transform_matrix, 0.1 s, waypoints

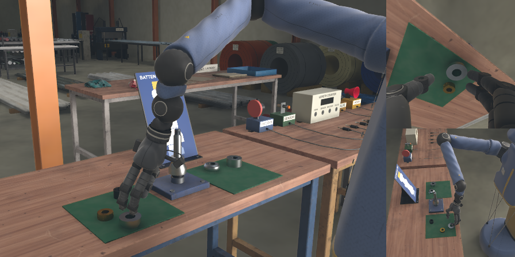R 681 122 72, 30 13 -94, -35 93 2, 69, tips 0 -47 176, 15 45 178, -15 45 178. Base. Camera -12 777 508, 59 -76 -25, -79 -61 1
matrix: -0.886 -0.354 0.299 0.681 -0.328 0.935 0.135 0.122 -0.327 0.021 -0.945 0.072; gripper: 0.069; thumb: 0.000 -0.047 0.176; index: 0.015 0.045 0.178; middle: -0.015 0.045 0.178
base: 0.000 0.000 0.000

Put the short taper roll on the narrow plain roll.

matrix: -0.884 -0.355 0.303 0.682 -0.328 0.934 0.139 0.139 -0.332 0.024 -0.943 0.066; gripper: 0.070; index: 0.015 0.046 0.178
